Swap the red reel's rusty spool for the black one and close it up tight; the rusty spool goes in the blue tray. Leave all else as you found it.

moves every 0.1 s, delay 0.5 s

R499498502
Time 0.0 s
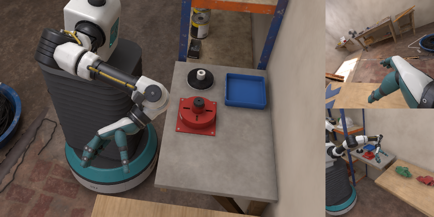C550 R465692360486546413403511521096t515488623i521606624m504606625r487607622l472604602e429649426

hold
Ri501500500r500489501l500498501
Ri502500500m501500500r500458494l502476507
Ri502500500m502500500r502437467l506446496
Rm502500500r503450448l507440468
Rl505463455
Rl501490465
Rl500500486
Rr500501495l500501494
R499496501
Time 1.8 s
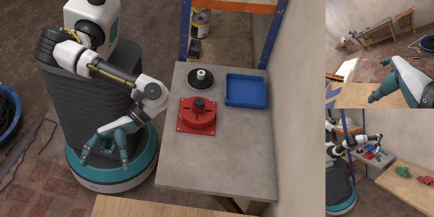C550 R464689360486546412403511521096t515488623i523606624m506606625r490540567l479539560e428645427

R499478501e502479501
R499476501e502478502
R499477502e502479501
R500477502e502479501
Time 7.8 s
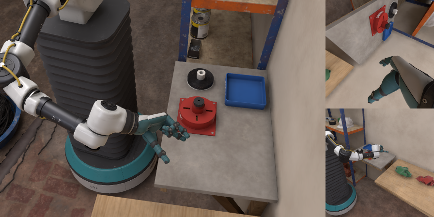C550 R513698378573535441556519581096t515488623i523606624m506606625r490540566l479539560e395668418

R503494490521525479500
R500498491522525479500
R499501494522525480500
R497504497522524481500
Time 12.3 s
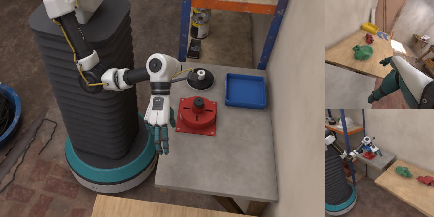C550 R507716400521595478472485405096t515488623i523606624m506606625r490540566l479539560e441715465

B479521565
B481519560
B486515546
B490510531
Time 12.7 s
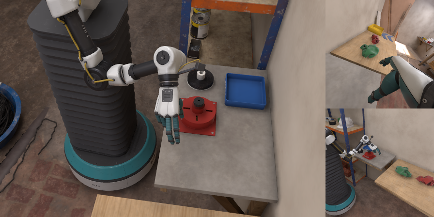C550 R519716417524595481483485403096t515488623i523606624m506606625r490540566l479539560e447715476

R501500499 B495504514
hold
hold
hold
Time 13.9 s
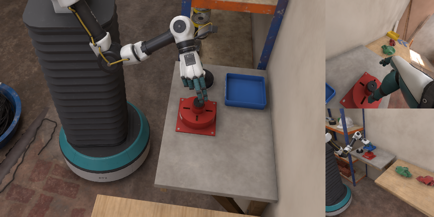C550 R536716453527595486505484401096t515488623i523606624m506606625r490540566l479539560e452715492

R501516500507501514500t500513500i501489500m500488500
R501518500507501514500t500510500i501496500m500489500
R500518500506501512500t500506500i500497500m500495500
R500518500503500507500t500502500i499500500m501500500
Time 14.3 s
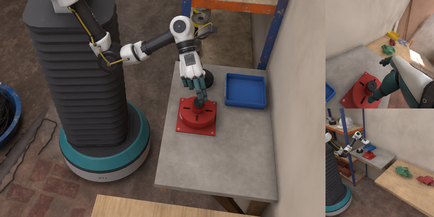C550 R535718453524596488506487401095t515491624i523600625m506603625r490540566l479539560e454714492

R499518501501500502500t500507500i500496500m500498500r500501499l500500499
R498515501t500501500i500498500r500501500l501500500
R499510501500500500500t500507500i500497500m500495500r500500499l500500499
R499505501t500498500i500500499m500499500r500500501l500500501
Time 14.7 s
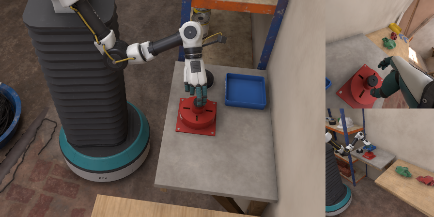C550 R535727453502600499505499400064t515507624i524587626m506586625r490540566l479539560e460711492

Ri500501500
Ri500501500
hold
Rt500506500i500494500m500494500
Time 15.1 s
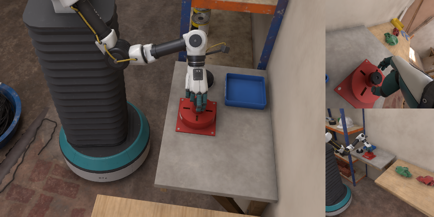C550 R535734453500600500505500400058t515511624i524584626m506584625r490540566l479539559e459712492

Rt500512500i500488500m500488500
R499498502t500512500i500488500m500488500
Rt500511500i500488500m500488500
Rt500510500i500488500m500488500
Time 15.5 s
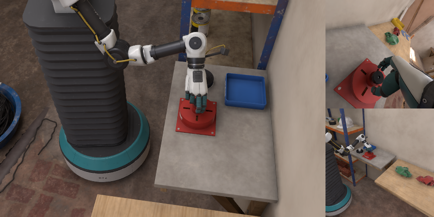C550 R535735453500600500505500400060t515509624i524585625m506584625r490540567l479539560e459712492

Rt500501499i500498499m500499499r500500499l500500499
Rt501515496i499494498m500495497r500500498l500500498
Rt503530489i498487495m499489494r500500497l501500497
R499498501500496500500t504537485i498483494m499485493r500500497
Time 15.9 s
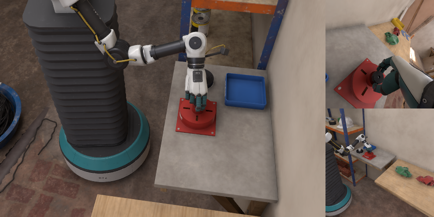C550 R535735453500600500505500400035t515521625i524571626m506571626r490540567l479539560e459712493

R499498500500477500500t504535486r500500497l501501497
R499497499500457500500t504537486i497480494m500482494r500500497
R499497499500445499500r500500497l500500498
R499497499500442499500t503537485i497480494r500500497l500500498
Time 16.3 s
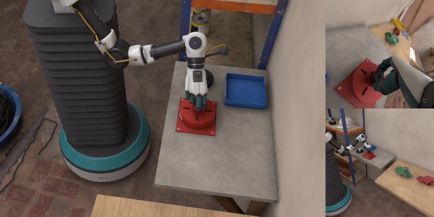C550 R535735453500600500506500400029t515524624i524569625m506567624r490540564l479539558e459712493

R499498500500442499500m500484493l500500498
R499498501500442500500r500501497l500501498
R499498501500444500500
R499498501501449499500
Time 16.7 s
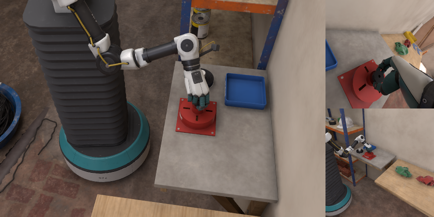C550 R535735453499600500554500416029t516524624i524568625m506566625r490540561l479540555e447715483

R498498501501464499500r499501499l500501498
R498497501501483499500
hold
Rt501536485i497479493r500501499
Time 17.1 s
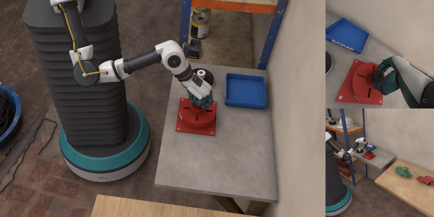C550 R536735453499600499600500490028t517524624i524569625m507567625r491541558l479541552e434705460

Rt501533488i497481494m499484493
R498498501t500516496i499491498m500493497
Rt501500500i500501500m501500500r500499501
Rt501497500i500503500m500502500
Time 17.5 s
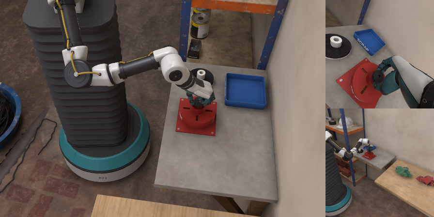C550 R536735453501600500599499514028t517524624i524569625m507567625r490542557l478542551e432698452

Rt501496500i500504500m500504500
Rt500488500i499511500m500512500r500499502l500500502
Rt499490500i499511499m500513499l500499503
Rt498494500i499505500m500508500r500499506l501498506
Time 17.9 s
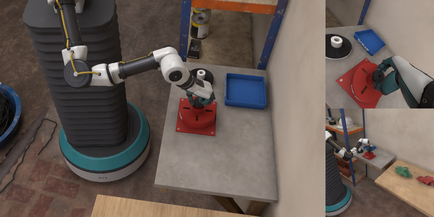C550 R536735453501600500599499514031t516524624i525570626m507568625r490542556l478542551e432698452

Rt499499500m500501500r500500504l500499504
R506499502499501500500i500498500r500500503l500500502
R514499503499503500500r500500502l500500502
R518499498500503500500r500500502
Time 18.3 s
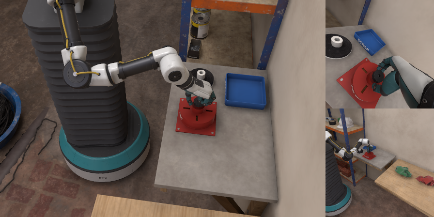C550 R535735453501600500599499514051t516514624i524581625m507580625r490541558l478541552e432698452

R518499490500503500500r500500502
R521498490500504500500t499506500r500500502l500500501
R525499498500504500500t499511500
R523498514500503500500t501513500
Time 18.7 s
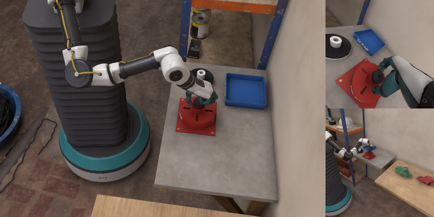C550 R538735453501600500599499512053t515513624i523581625m507581625r490540563l478540557e435701455

R515498530500504499500t506514501l501499501
R496498530500504499500
R475498519500504500500t510501501
R470497498499504500500t503497500
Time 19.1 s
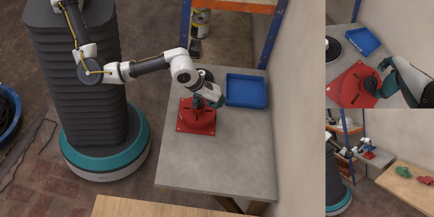C550 R545735449500600500600500507060t510505624i523580625m507581625r490540565l478540558e445702461

R476499481500504500500t500494500
R491500473500504500500t497492500
R505499472499504500500t491492500
R518499481499503500500t487499500
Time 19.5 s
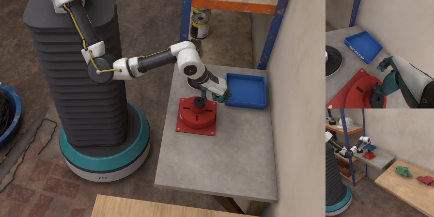C550 R546735459500600500600500503045t517520624i523581625m507581625r490540566l479539559e444707467

R527499493500503500500t489508500
R526499512500503500500t495512500
R519497528500503499500t501513500
R499497530500504499500t507511501
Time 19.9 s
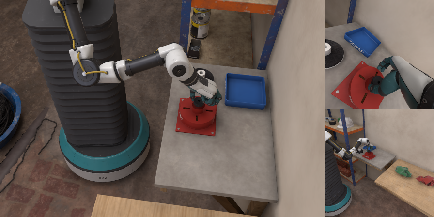C550 R540734451500600500600500496061t523504624i523581625m507581625r490540566l479539559e439703459

R478498523500504500500t511504501
R463499503500504500500t508497501
R461499485500504500500t505491501
R471499481500503500500t499489501
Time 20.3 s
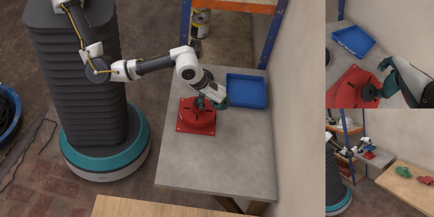C550 R550735452500600500600500492050t503515623i523581625m507581625r490540566l479539559e449705468

Rt495491501
Rt497496500
Rt498499500
hold
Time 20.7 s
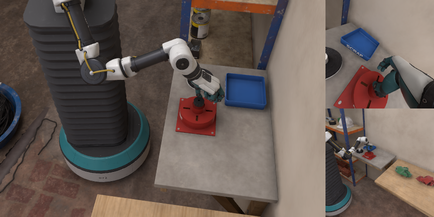C550 R539734456500600500599500487045t521520624i523581625m507581625r490540566l479539559e437706462

Rt499501500
R501499500
R507500499
R513500497
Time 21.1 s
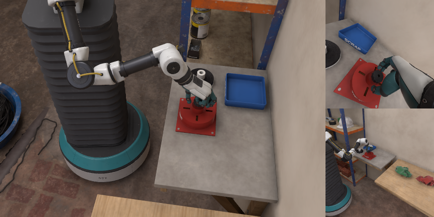C550 R536734453500600500599500486053t516512625i523581625m507581625r490540566l479539559e433704458

R515499490
R516498485
R522498488t499508500
R526499500t500513500
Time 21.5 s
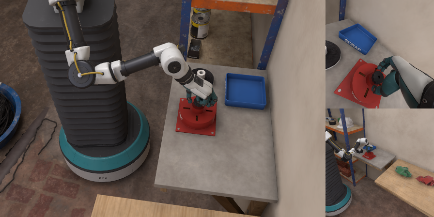C550 R538734453500600500599500486053t515513625i523581625m507581625r490540566l479539559e435705459

R524498519t504514500
R513498531t508512500
R491498530t511505500
R473498517t506499500
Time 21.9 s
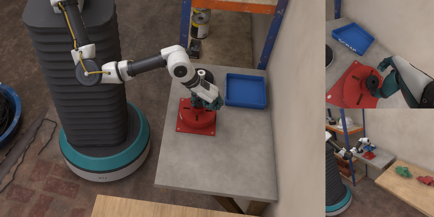C550 R545734447500600500599500486061t510505624i523581625m507581625r490540566l479539559e442704462

R471498496t501495501
R480499481t498494501
R494499474t495493501
R507499475t491497500
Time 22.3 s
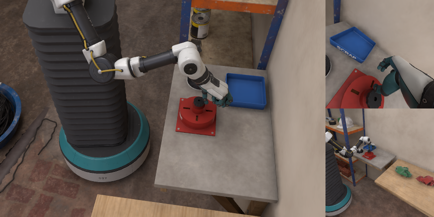C550 R548734456500600500599500486046t516520624i523581625m507581625r490540566l479539559e448708470

R521499484t490504500
R528498498t491511499
R526498517t497514500
R515497529t504514500
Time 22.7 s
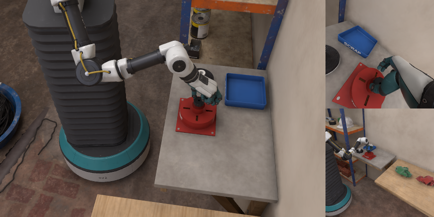C550 R540734452500600500599500486058t524508625i523581625m507581625r490540566l479539559e438705461

R494497531t510509501
R475499521t511500501
R469500501t509493502
R476501482t504489502
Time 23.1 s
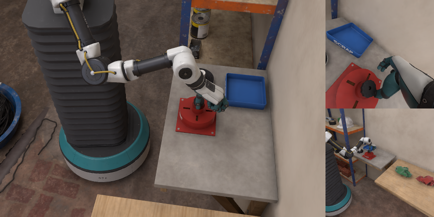C550 R548734449500600500599500486055t503510623i523581625m507581625r490540566l479539559e447705466

R491500473t499488501
R505501473t493488501
R518500481t489496500
R526500494t490507500
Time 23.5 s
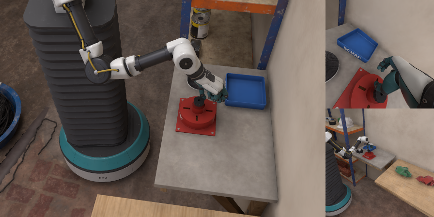C550 R542734457501600500599499486042t522523624i523581625m507581625r490540566l479539559e441708467

R528499513t490515500
R521499528t498517500
R499498533t507515501
R479499526t512507501
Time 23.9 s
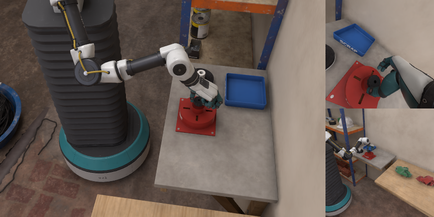C550 R543734447499600500599501486067t517498624i523581625m507581625r490540566l479539559e441704461

R469501504t511496501
R470500487t506491501
R476499483t501490501
R482498489t495493501
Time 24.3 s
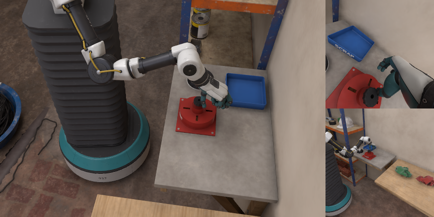C550 R549733455500600500599500487043t505523622i523581625m507581625r490540566l479539559e448707469

R492498497t496497500
R498498502t497498500
Rt498500500
hold
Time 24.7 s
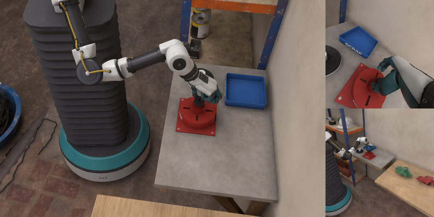C550 R537734453500600500599500486051t519515624i523581625m507581625r490540566l479539559e436705461

hold
hold
hold
R500499500
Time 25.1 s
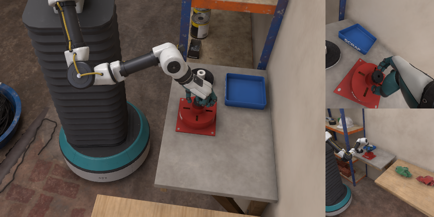C550 R536733453500600500599500486053t515513624i523581625m507581625r490540566l479539559e433704458

hold
hold
Rt500502500i500498500m500498500
R499498501t500512500i500488500m500488500
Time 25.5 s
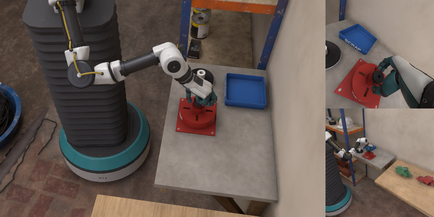C550 R536733453500600500599500486052t515513624i523581625m507581625r490540566l479539559e433704458

hold
Rt500511500i500488500m500488500
Rt500505500m500491500
Rt501514496i499493498m499495497r500500499l500500499
Rt503530490i498487496m499490495r500500497l500500497
Rt504532488i498486495m499489494l501500497
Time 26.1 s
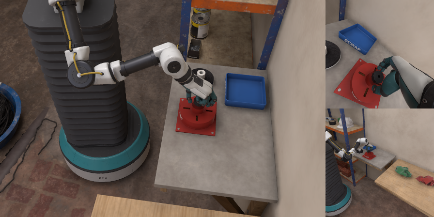C550 R536733453500600500599500486039t515520624i524573625m507574625r490540566l479539559e433704457

Rt503525492i498487496m500491496r500500497
R500499501500486500500m500490496r500500497l501501498
R500499501500468500500l500500498
R500498501500457500500t503526491i499486496r500500497l500500498
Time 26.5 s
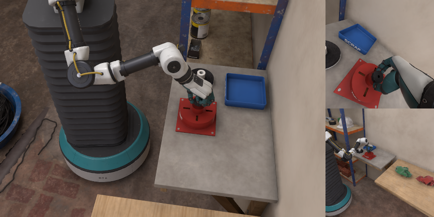C550 R536734453500600500599500486029t515524624i524570625m506567625r490540565l479539558e433704457

R500498501500455500500t504529489i499484495m499487495r500500497l500500498
R500498501500456500500t504533487i498481494m499485494l500501498
R500496502500468499500t505534486r500501498l500501498
R500494502500485499500i497480494
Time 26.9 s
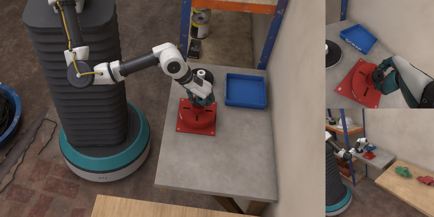C550 R535734453500600500600500507029t515525624i523570625m506568625r490540561l479540555e433699453

R499495501500496500500t504533487r499501498l500501499
R499496501t503525492i498484496m500489496l500501499
Rt503522493i499486496m500490496r500501499
R499498501r500502499l500501499
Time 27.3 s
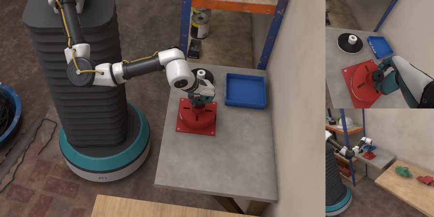C550 R536733453500600500580500560028t515526624i524570625m505568624r490540558l479540552e440693450

hold
R499494501
R499487501
R499483496
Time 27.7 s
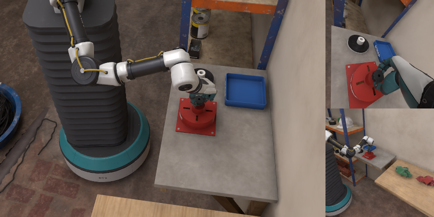C550 R536732453500600500578500563029t515525624i524570625m505568624r490541556l478541551e441693450

R499485490
R498493477500501500500
R498501463
R498510454
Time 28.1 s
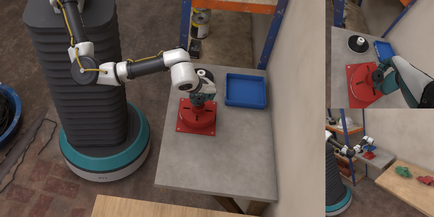C550 R536730453500600500578500563029t515525624i524570625m506568624r490543556l478542551e440692449

R498517451500501500500
R498524455t503526491i498484496m500489496
R498529461500501500500t503530489i497482495m500487495
R498532473t504534486i497480494m500485494
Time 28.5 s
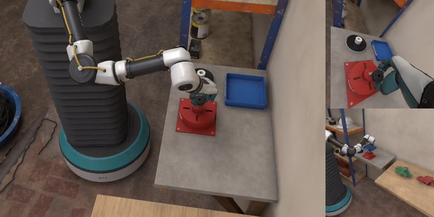C550 R535728441500600500578500562029t515525624i524570625m506568624r490543556l478542551e441687445

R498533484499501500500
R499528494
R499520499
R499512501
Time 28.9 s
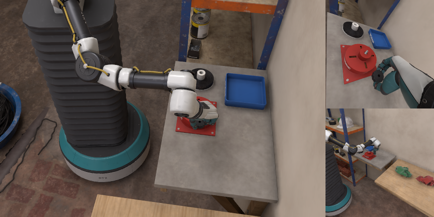C550 R535740422500600501579499561028t515525624i523570625m506568624r490543556l478542551e450685448

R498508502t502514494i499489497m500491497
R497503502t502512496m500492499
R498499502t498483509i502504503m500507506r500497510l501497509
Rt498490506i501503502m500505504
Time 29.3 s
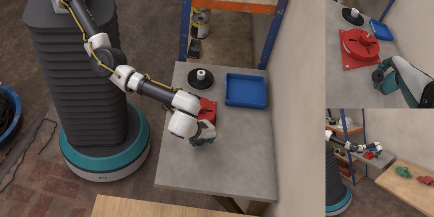C550 R535751419500600501580500560000t517550615i522557622m506555619r490543556l478542551e459684453

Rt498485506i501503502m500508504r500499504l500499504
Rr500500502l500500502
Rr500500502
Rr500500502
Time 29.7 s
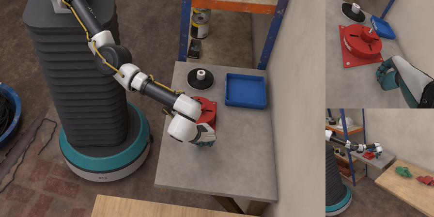C550 R535753419500600500580500560000t517544620i523558624m506555623r490540561l479540555e461684454

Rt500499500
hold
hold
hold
